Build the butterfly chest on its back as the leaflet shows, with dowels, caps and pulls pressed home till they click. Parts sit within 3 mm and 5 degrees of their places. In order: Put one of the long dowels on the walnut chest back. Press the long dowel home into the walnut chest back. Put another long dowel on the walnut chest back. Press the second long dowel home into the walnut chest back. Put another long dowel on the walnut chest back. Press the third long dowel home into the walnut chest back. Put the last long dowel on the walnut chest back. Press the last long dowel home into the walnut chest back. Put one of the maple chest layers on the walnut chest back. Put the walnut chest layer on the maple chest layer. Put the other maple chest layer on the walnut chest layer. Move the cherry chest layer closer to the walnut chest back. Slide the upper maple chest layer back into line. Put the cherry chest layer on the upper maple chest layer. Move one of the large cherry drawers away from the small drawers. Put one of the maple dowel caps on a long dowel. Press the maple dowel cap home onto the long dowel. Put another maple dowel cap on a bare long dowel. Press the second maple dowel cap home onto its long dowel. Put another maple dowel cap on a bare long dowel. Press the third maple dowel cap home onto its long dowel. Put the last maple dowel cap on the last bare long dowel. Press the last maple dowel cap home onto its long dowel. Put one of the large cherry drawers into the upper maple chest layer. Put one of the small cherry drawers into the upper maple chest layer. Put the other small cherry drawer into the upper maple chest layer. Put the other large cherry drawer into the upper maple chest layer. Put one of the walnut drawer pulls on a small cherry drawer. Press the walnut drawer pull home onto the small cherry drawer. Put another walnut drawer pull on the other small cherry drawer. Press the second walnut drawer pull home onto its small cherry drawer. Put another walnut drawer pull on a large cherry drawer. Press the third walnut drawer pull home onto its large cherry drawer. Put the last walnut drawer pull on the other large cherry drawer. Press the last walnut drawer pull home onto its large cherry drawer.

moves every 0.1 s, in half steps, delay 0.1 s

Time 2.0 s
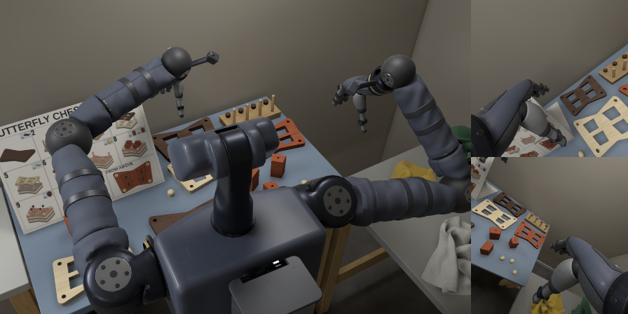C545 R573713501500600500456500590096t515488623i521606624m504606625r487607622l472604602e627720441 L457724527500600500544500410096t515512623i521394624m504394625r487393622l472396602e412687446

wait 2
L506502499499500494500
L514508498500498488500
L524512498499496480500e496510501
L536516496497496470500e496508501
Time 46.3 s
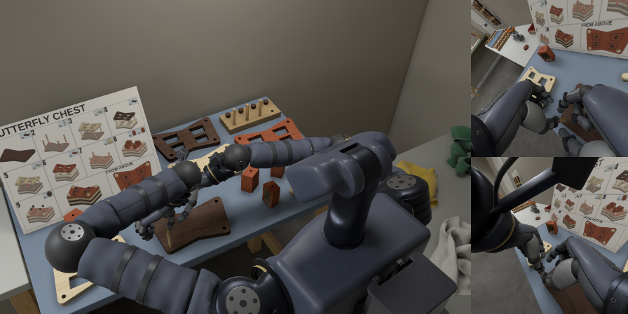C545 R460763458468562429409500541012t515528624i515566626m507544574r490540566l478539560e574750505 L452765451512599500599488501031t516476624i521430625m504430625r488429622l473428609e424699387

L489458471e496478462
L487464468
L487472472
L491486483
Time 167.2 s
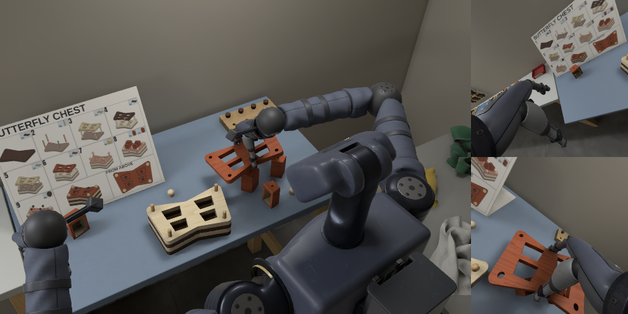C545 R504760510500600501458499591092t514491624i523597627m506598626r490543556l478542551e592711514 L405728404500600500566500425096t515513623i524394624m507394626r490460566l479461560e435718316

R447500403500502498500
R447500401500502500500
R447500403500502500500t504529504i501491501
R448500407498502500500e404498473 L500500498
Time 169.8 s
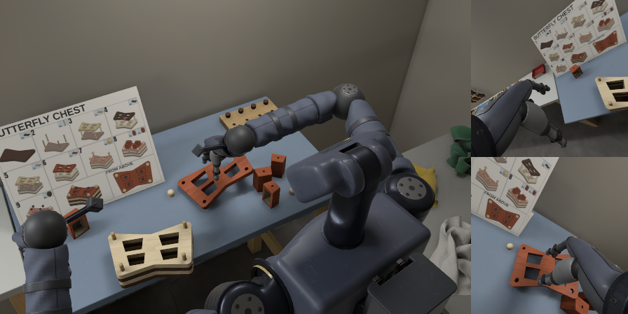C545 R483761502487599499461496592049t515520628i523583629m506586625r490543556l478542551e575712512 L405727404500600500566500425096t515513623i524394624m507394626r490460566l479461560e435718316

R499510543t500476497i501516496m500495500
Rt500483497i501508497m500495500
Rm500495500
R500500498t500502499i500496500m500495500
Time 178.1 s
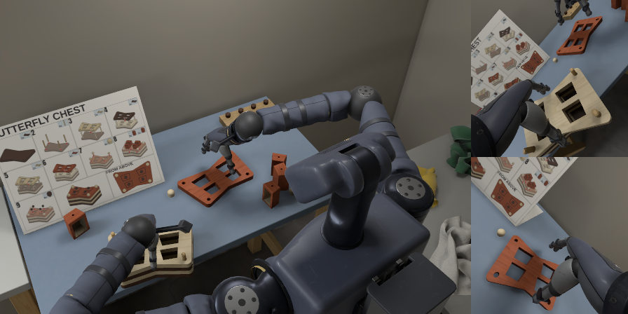C545 R488768514500600500433500574096t515488623i524606624m506606625r490540566l479539560e584714513 L447773439500600500520500402096t515513623i524394624m507394626r490460566l479461560e423714341

L500514500
hold
R500500500
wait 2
Lt500496502i499503501m500502500
Lt500493502i499505502m500505500
Lt500494501
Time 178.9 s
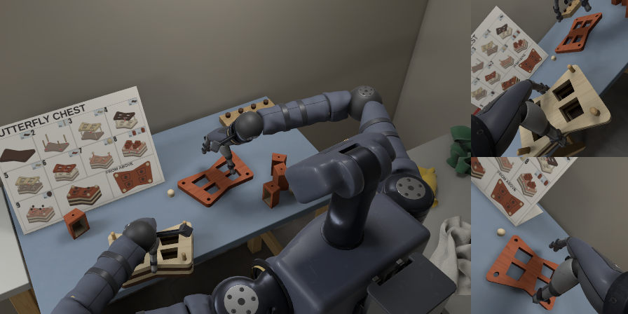C545 R488768514500600500433500574096t515488623i524606624m506606625r490540566l479539560e584714514 L447775439500600500520500402096t515511623i524395625m507395625r490460566l479461560e423715341

Lt500501500i500501500m500504500
Lt500501500m500505500
hold
Lt500496501i500499500m500499500
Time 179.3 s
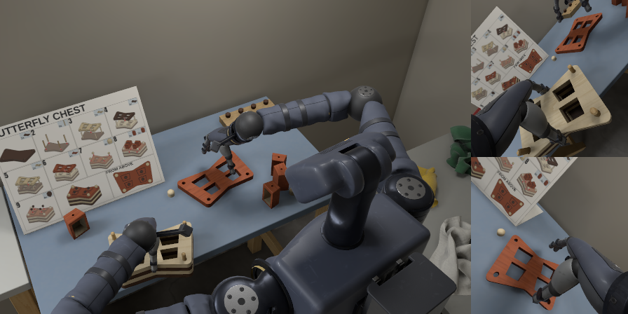C545 R488768514500600500433500574096t515488623i524606624m506606625r490540566l479539560e584714514 L447775440500600500520500402096t515512623i523397625m506400625r490460566l479461560e423714341

Lt500486503i500502501m500503500r500500499l500500499
Lt500476504i500508502m500508500r500500497l500500498
Lt501468504i500514503m500514500l501500497
Lt501471503m499515500r500500497
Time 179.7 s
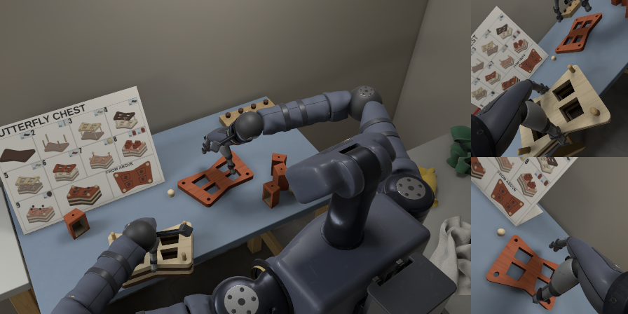C545 R488768514499600500433500574096t515488623i524606624m506606625r490540566l479539560e584714514 L447775439500600500521500402095t515508624i523397625m507399625r490460564l479461558e423714341

Lm499516500r500500497l501499497
Lr500500497
Lr500500497l500500498
Lr500500497l500500498
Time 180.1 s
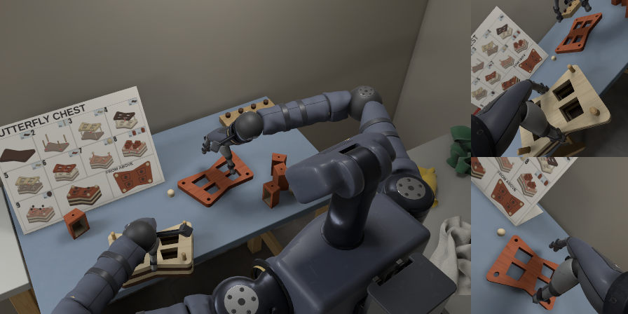C545 R488768514500600500433500574096t515488623i524606624m506606625r490540566l479539560e584714514 L447775439500600500520500402093t515507624i523398626m507400625r490460561l479460555e423715340

hold
Lr500499497l500499498
L501500506500498500500
L502500512500496500500
L505500515498496500500r499499499l500499499
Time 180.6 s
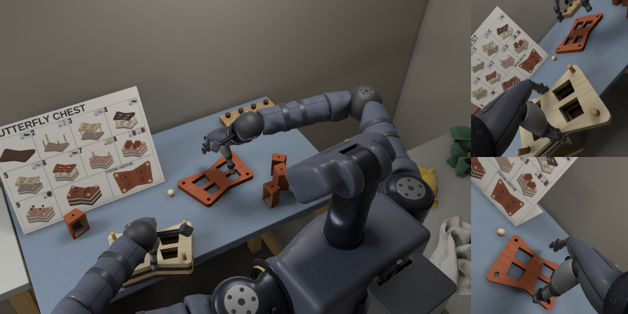C545 R488768514500600500433499574096t515488623i524606624m506606625r490540566l479539560e584714514 L447775440500600501522501402093t515507624i523399626m507401625r491459557l479460552e422714342

L505500519498496500500
L506500525500494500500
L509500527500494500500m499514500r500498499
L509500529500494500500
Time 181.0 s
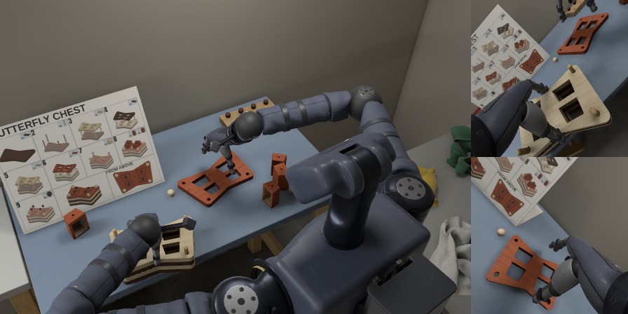C545 R488768514500600500433500574096t515488623i524606624m506606625r490540566l479539560e584714514 L448775444500600500526500403093t515507624i523399626m507401625r490458556l478459551e421714348

L509500531500492500500
L509500531498492500500e494486548
L509500531498492500500
L509500531500492500500
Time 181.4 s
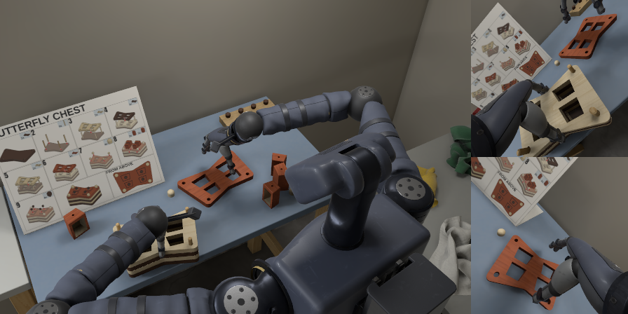C545 R488768514500600500433500574096t515488623i524606624m506606625r490540566l479539560e584714514 L450775451500600500531500405093t515507624i523399626m506401625r490457556l478459551e420712357

L509500529500492500500
L509500529500492500500
L509500529500494500500
L506500525498494500500
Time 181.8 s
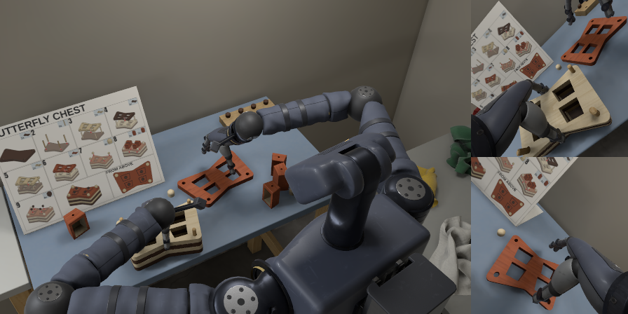C545 R488768514500600500433500574096t515488623i524606624m506606625r490540566l479539560e584714514 L452775457500600501536501407093t515507624i523399626m506401625r490457556l478459551e419711365

L505500519
L505500515500496500500
L504500513
L504500510
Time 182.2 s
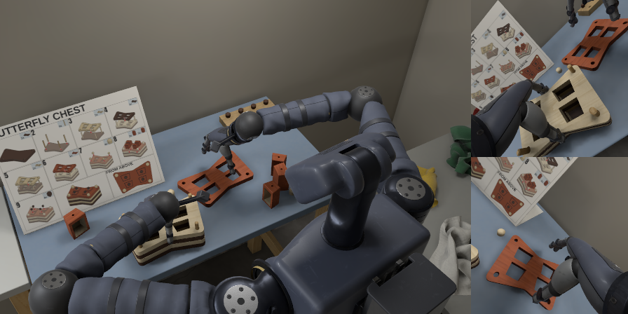C545 R488768514500600500433500574096t515488623i524606624m506606625r490540566l479539560e584714514 L453775460500600501539501408093t514507624i523399626m506401625r490457556l478459551e419711370

hold
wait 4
Lt503473503i500512503m499515500
hold
hold
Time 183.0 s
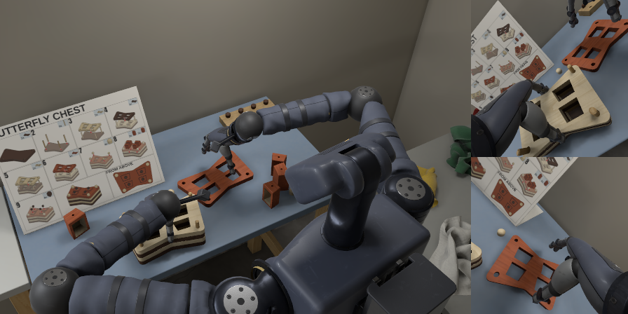C545 R488768514500600500433500574096t515488623i524606624m506606625r490540566l479539560e584714514 L453775461500600501539501408093t515507624i523398626m506401625r490457556l478459551e419711370

hold
L502502500498498498500
Lt502476503i500510502m500511500
Lt501490502i500504501m500505500
Lt500501500i500499500m500499500
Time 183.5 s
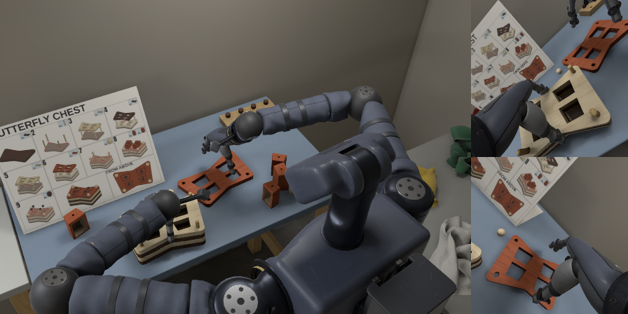C545 R488768514500600500433500574096t515488623i524606624m506606625r490540566l479539560e585714514 L453775461500600501540501408095t514509624i523398626m506401626r490457556l478459551e419711370

Lt501502500i500499500m500498500
Lt501502499m500497500
L500500500t501502499m500497500
hold
hold
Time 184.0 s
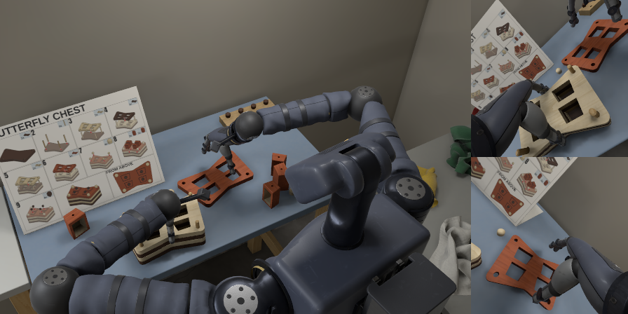C545 R488768514500600500433500574096t515488623i524606624m506606625r490540566l479539560e585714514 L453775461500600500540500408096t515512623i523396625m506397626r490457556l478459551e419711371

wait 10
Li500501500
hold
hold
hold
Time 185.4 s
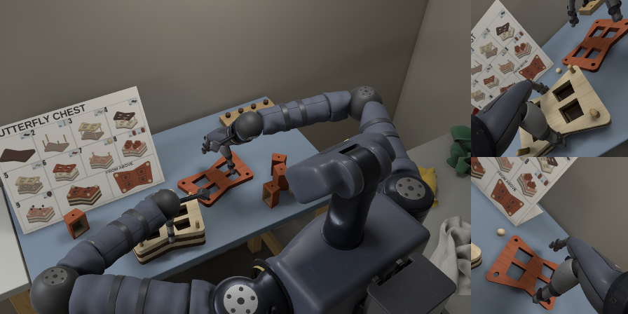C545 R488768514500600500433500574096t515488623i524606624m506606625r490540566l479539560e584714514 L453775461500600500540500408096t515513622i523397625m506397626r490457556l478459551e419711371

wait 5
L500492500
L500484500
L500472500i500499500m500497500r500501501l500501501
L502464498i501498500r500501502l501502503
L502454498t500500501i501498500r500502506l500502505
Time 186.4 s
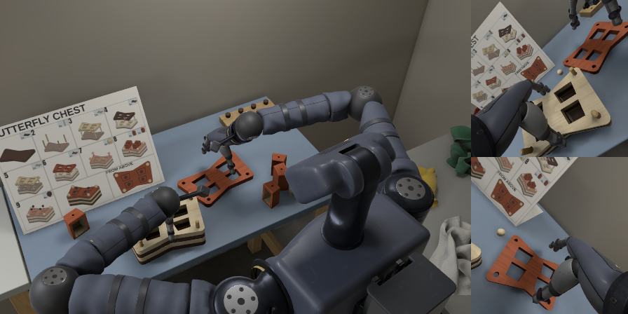C545 R488768514500600500433500574096t515488623i524606624m506606625r490540566l479539560e584714514 L453771461500600500540500408096t515513622i523396625m506395626r490457556l478459552e420709370

L500450500i501499500r500501504
L500464500r500501507l500500502
Li500499500r500501505l501500502
Lr500501503
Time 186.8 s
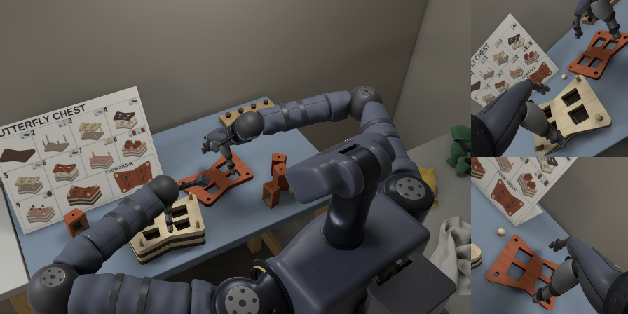C545 R488768514499600500433500574096t515488623i524606624m506606625r490540566l479539560e584714514 L453762461500600500540500408096t515513623i524396625m506394626r490459563l478461556e420706369

Lr500500501
Lr500500501l500500502
hold
hold
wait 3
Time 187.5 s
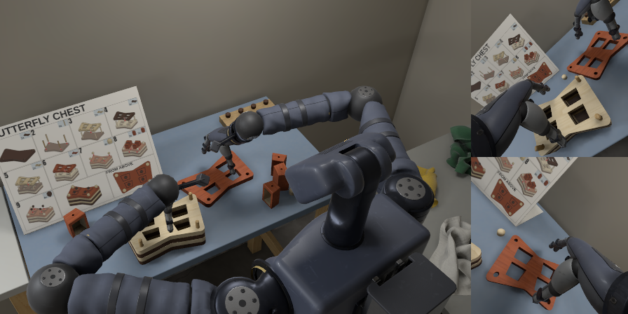C545 R488768514500600500433500574096t515488623i524606624m506606625r490540566l479539560e584714514 L453762461500600500540500408096t515513623i524395624m506394626r490460566l479461559e420706369

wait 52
R498518498e494502499 L490478487500498500500e501486482
R496538499500500498500e490510500 L475456472500494500500e501482457
R495544497 L460446452500490500500e503488433
R495536495 L447450438500490500500e506498416
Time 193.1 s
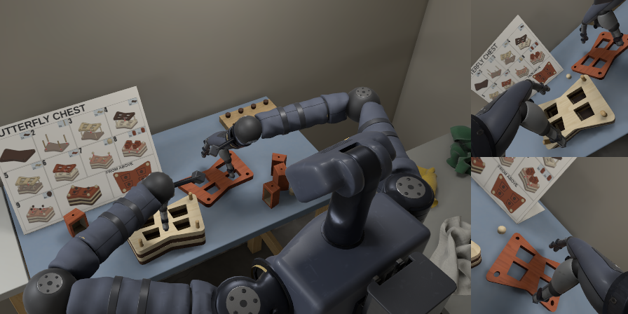C545 R488774514500600500433500574096t515488623i524606624m506606625r490540566l479539560e583716513 L448755455500600500544500410096t515513623i524395624m506394626r490460566l479461559e420704361

R497520496 L440452429500490500500
R500506498 L437456425500488500500
L437460425500488500500
L437460425498488500500
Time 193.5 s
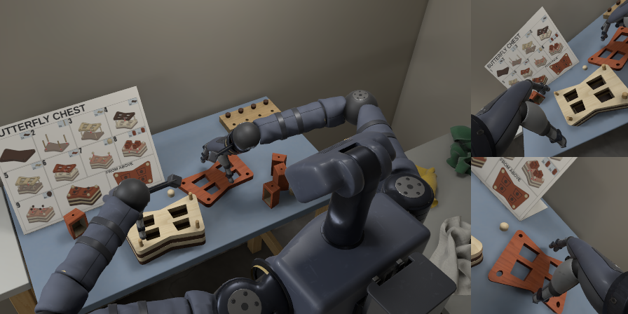C545 R487777514500600500433500574096t515488623i524606624m506606625r490540566l479539560e582718513 L435745439500600501551500414096t515513623i524395624m506394626r490460566l479461559e423707341

L437462425498488500500
L437462425500488500500
L437462425500490500500
L435462426498490500500
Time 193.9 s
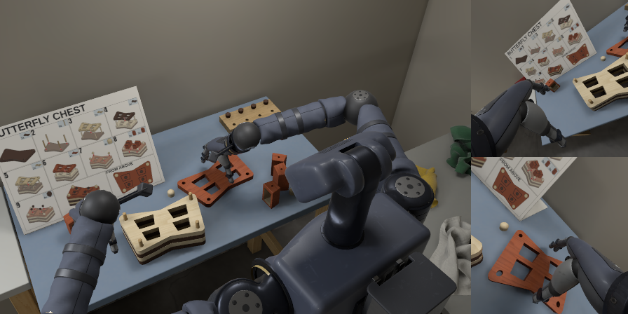C545 R487777514500600500433500574096t515488623i524606624m506606625r490540566l479539560e582718513 L421737423500600501558500419096t515513623i524395624m506394626r490460566l479461559e429713326

L437462425498488500500
L437462427500488500500
L444466434500490502500
L457474446498492502500
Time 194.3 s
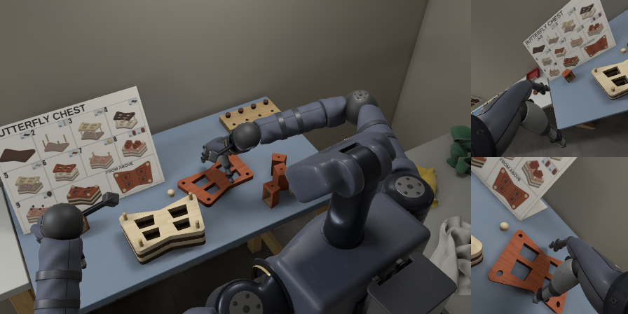C545 R487777514500600500433500574096t515488623i524606624m506606625r490540566l479539560e582718513 L408729408500600501564501423096t515513623i524395624m506394626r490460566l479461559e434717317

L475486470
L490494491500498500500
hold
hold
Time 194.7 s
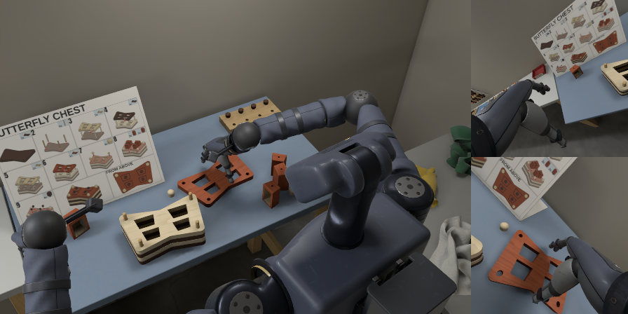C545 R487777514500600500433500574096t515488623i524606624m506606625r490540566l479539560e582718513 L404727404500600501566501425096t515513623i524395624m506394626r490460566l479461559e435718316

hold
hold
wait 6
R500514500
R500530500
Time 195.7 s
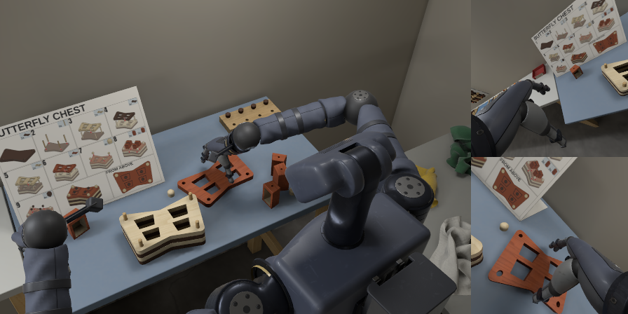C545 R487778514500600500433500574096t515488623i524606624m506606625r490540566l479539560e582718513 L405727404500600500566501425096t515513623i524395624m506394626r490460566l479461559e435718316

R500538500
R500534502
R500530500
R500522500 L502500500
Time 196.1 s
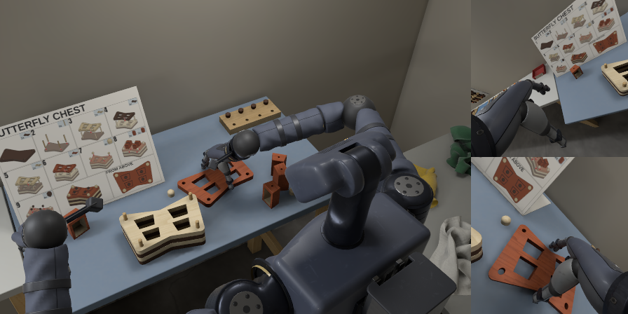C545 R487785514500600500433500574096t515488623i524606624m506606625r490540566l479539560e582723513 L405727404500600500566501425096t515513623i524395624m506394626r490460566l479461559e435718316

R502512500
hold
hold
hold
R500500500
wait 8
Rt500508502i500494502m500497500
Rt500510501i500491501m500495500
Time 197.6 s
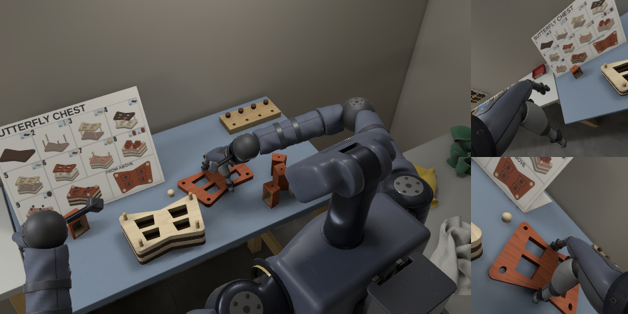C545 R487787514500600500433500574096t515488623i524605624m506606625r490540566l479539560e582723513 L405727404500600500566501425096t515513623i524395624m506394626r490460566l479461559e435718316

Rt500509501m500495500
Rt500502501i500499500m500495500
Rm500495500
Rt500514502i499492502l500501499
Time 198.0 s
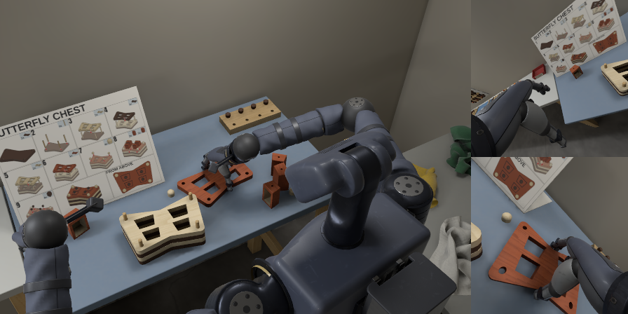C545 R487787514500600500433500574095t515492624i524602625m506602625r490540566l479539560e582723513 L405727404500600500566501425096t515513623i524395624m506394626r490460566l479461559e435718316

Rt501525502i499486502m500492501r500500497l501501498
Rt501534500i499482502m500487501l501500497
Rm500486501r500500497l501500497
Ri499482502r500500497
